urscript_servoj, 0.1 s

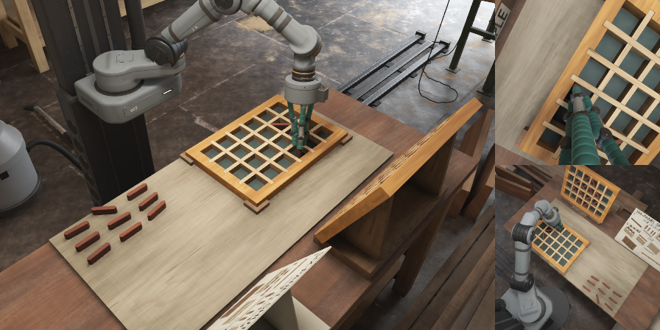R joints -55 31 40 84 -33 60 33, 587 254 79, 18 -17 -97, -27 -96 12, 15. Torso joints 652. Base. Camera 1186 -592 963, -50 52 -69, 72 70 1
servoj([-0.9621, 0.5360, 0.6956, 1.4730, -0.5756, 1.0549, 0.5783])
rq_move(225)
set_torso([0.652])
set_base([0.000, 0.000, 0.0000])

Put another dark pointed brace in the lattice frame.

servoj([-0.9661, 0.5387, 0.7029, 1.4776, -0.5746, 1.0417, 0.5883])
rq_move(237)
